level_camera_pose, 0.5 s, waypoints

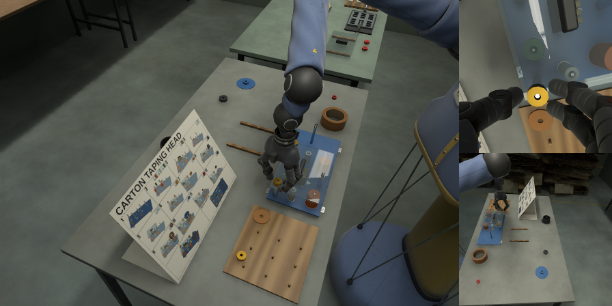R 156 802 646, 0 100 0, 76 0 -65, 30, tips 0 -27 177, 15 25 178, -15 26 178. Base. Camera 903, 0 73 69, 100 0 0
R539701411500600500576500435030t500500500i500500500m500500500 B500500500

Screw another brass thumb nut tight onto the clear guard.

R539701411500600500596500527030t500501500m500501500
